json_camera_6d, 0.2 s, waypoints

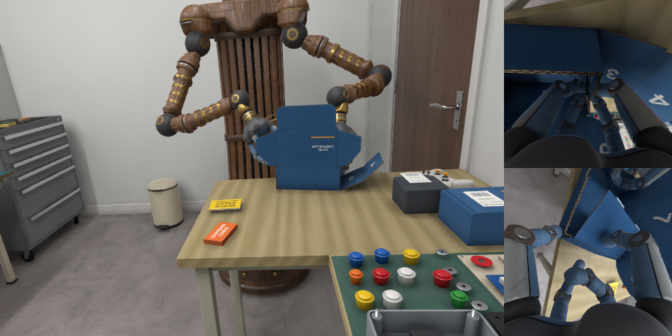R 83 -37 1242, 47 85 -25, -54 4 -84, 30, tips 0 -75 179, 49 -2 177, 0 -26 113, -22 0 179. L 309 13 1151, -4 98 -18, 85 13 51, 2, tips 0 10 177, 10 -2 177, 0 -11 177, -11 1 177. Base. Camera 440, -8 -95 -31
{"right": {"position": [0.083, -0.037, 1.242], "rotation": [0.704, -0.527, -0.475, -0.536, 0.043, -0.843], "gripper": 0.030, "thumb": [0.000, -0.075, 0.179], "index": [0.049, -0.002, 0.177], "middle": [0.000, -0.026, 0.113], "ring": [-0.022, 0.000, 0.179]}, "left": {"position": [0.309, 0.013, 1.151], "rotation": [-0.529, 0.131, 0.838, 0.847, 0.130, 0.515], "gripper": 0.002, "thumb": [0.000, 0.010, 0.177], "index": [0.010, -0.002, 0.177], "middle": [0.000, -0.011, 0.177], "ring": [-0.011, 0.001, 0.177]}, "base": [0.000, 0.000, 0.000]}

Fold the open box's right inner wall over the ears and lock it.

{"right": {"position": [0.092, -0.030, 1.226], "rotation": [0.749, -0.467, -0.470, -0.512, 0.043, -0.858], "gripper": 0.029, "thumb": [0.000, -0.075, 0.179], "index": [0.063, -0.006, 0.179], "middle": [0.000, -0.025, 0.113], "ring": [-0.022, 0.000, 0.179]}, "left": {"position": [0.308, 0.020, 1.155], "rotation": [-0.526, 0.121, 0.842, 0.850, 0.125, 0.512], "gripper": 0.000, "thumb": [0.002, -0.013, 0.161], "index": [-0.026, 0.009, 0.147], "middle": [0.000, 0.027, 0.147], "ring": [0.021, -0.007, 0.154]}, "base": [0.000, 0.000, 0.001]}
